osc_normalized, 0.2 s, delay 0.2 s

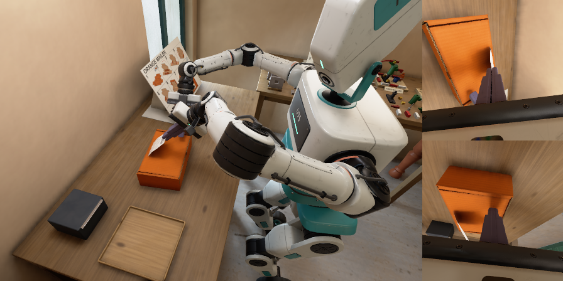R 533 -109 903, 0 57 -82, -100 0 0, 0. L 567 -24 967, 65 -14 -75, 76 0 65, 0. Base. Camera 365 549 1547, 5 -71 -71, -99 -12 6

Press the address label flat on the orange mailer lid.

[0.164, 0.154, -0.006, 0.000, 0.000, 0.000, 0.69, -0.092, 0.001, -0.131, 0.002, -0.026, 0.004, 1.00, 0.000, 0.000, 0.000]
